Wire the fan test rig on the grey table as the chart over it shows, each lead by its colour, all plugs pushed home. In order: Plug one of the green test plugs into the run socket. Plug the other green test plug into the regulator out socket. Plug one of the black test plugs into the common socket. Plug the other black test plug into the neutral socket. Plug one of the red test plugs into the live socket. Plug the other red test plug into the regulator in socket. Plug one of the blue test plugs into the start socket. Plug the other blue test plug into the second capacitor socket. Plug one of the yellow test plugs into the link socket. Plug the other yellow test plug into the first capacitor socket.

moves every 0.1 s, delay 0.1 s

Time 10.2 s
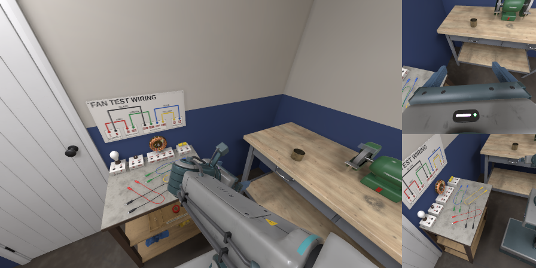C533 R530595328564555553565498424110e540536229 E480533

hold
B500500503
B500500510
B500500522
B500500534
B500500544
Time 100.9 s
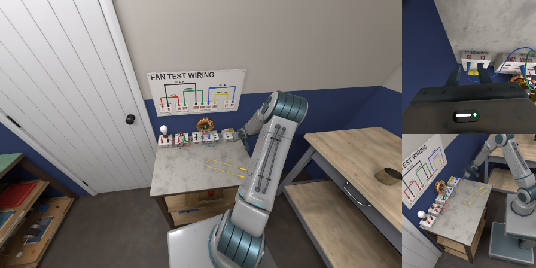C542 R566667422503581559403518481040e560553333 E484542

R498494455477487468500
R499495451472486467500
R500498451469485468500
R500502453465485470500
R500506455462485473500
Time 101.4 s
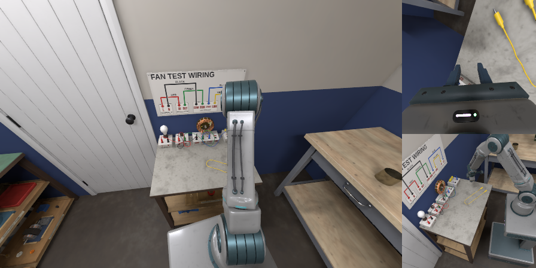C542 R565665397541588524433547443040e527544331 E484542

R500511458460486476500
R501515463459488479500
R501518469461490483500
R502522476468493489500
R503521483478497494500
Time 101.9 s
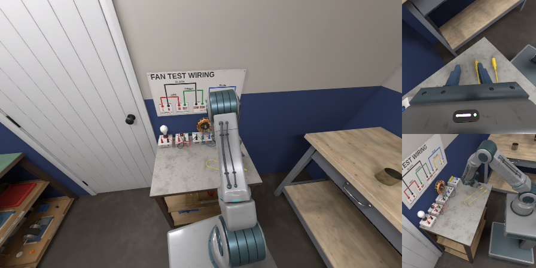C542 R566672377571568481463512408040e517555342 E484542

R503515491489499497500
R502509497
hold
hold
hold
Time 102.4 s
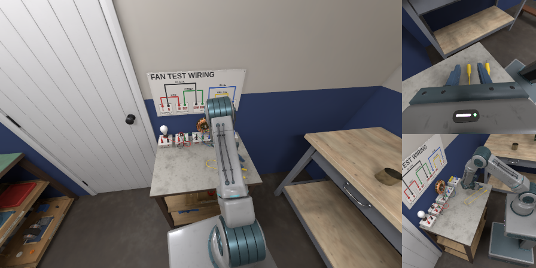C542 R567677374574562472465500406040e516565349 E484542

R503505499500500500484
R507511498500501500500
R510518498
R510523498500501500500
R506523498
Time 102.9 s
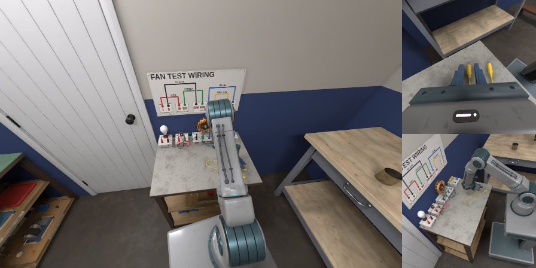C542 R570683373573562472464500407024e517568351 E484542

R503519499
R502511499
R501505499
R500502500
hold
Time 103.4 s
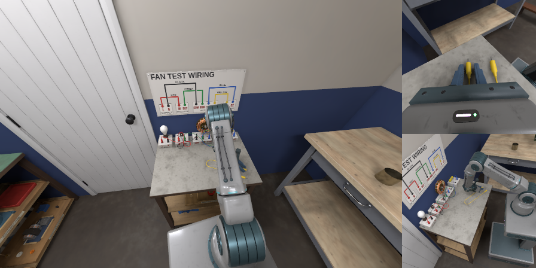C542 R571690372573561471464500407024e517575355 E484542

hold
R500501500500500500476
hold
hold
R500501500500500501500
hold
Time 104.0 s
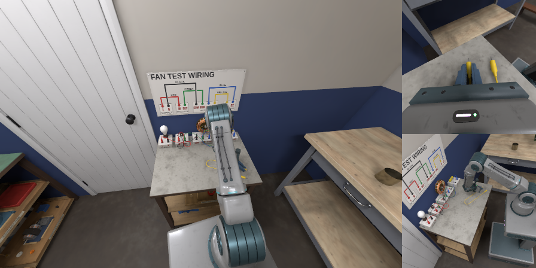C542 R571690373574561471464500407011e517575355 E484542

hold
R499490501
R497476503502500501500
R490462509511502505500
R481455516521504511500
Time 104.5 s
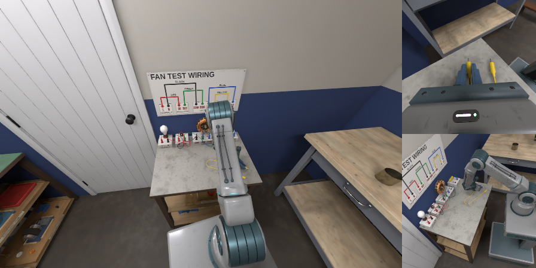C542 R570683373572564473463502407011e517570352 E484542

R474462524531507518500
R471475529536509523500
R467486535536511527500
R464493540534513530500
R463499544531514533500
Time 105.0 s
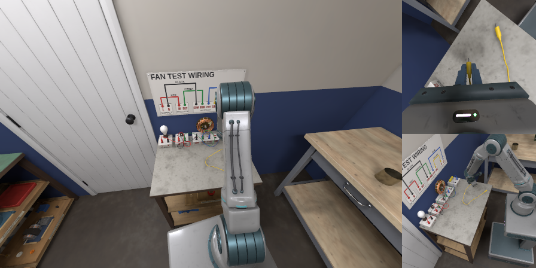C542 R555668388540591511442535427011e523546333 E484542

R463503547529513535500
R466506549525512536500
R469507549521511535500
R472507556517510532500
R472507562512507527500
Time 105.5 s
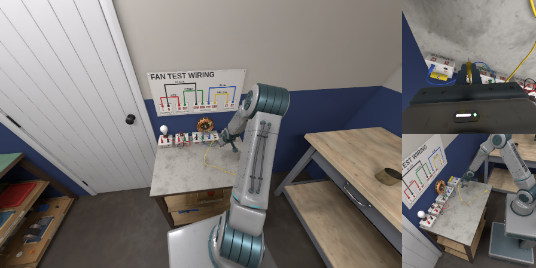C542 R537670413491587549411515457011e545548333 E484542

R478506559507504517500
R486505549
R491503532
R496502517
R499501507
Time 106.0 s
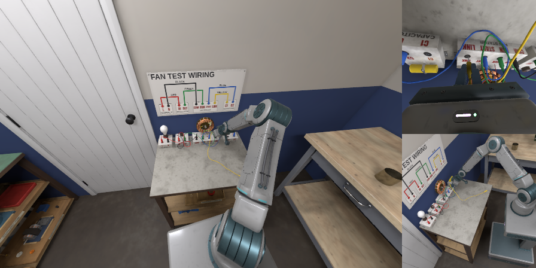C542 R528672438477579557407500462011e560566343 E484542

R500501502
hold
hold
hold
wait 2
R500501500
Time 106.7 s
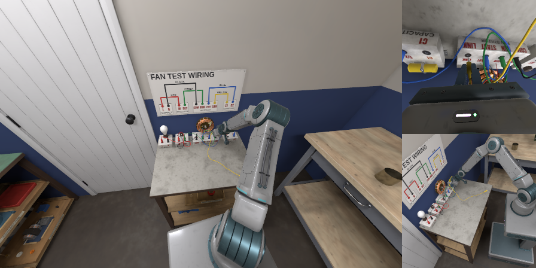C542 R528673439477579557407500462011e560567344 E484542

R501503500
R501504500
R501505500
R500505500
R499506500
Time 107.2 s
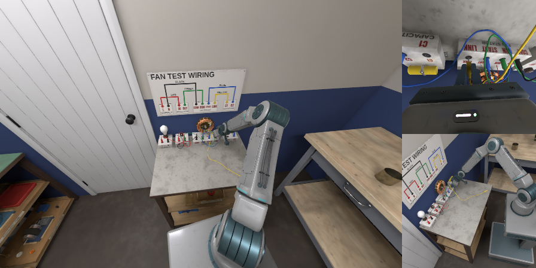C542 R528675439477579557407500462011e560568345 E484542

R500506499500500499500
R500507499
R500508499
R500509499
R500509499
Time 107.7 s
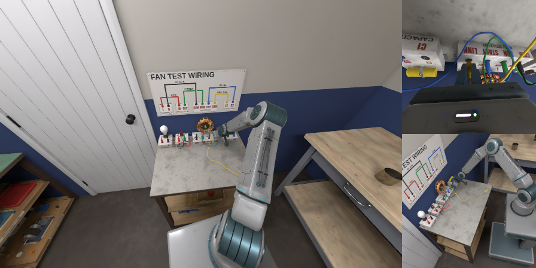C542 R528677439477578558407501462011e559569346 E484542

R500511499
R500513499
R500514499
hold
hold
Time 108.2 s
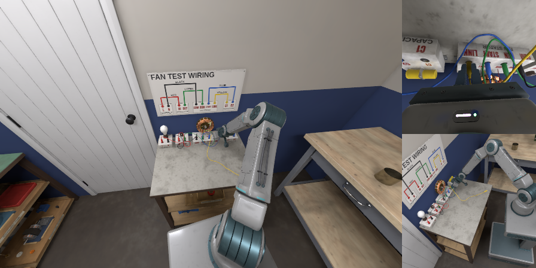C542 R528678440477578559407501462011e559570348 E484542

R500505499
R500501499
R500499499
hold
hold
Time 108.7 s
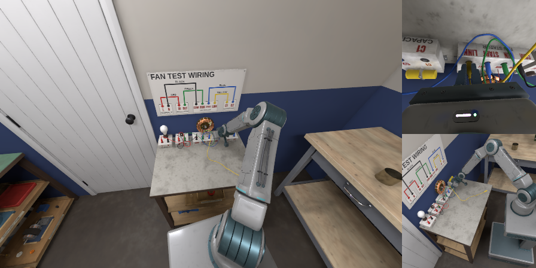C542 R528678439477579557407501462011e559570346 E484542

R500500499499500500517
R500501499
hold
hold
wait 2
R500500500500500500500
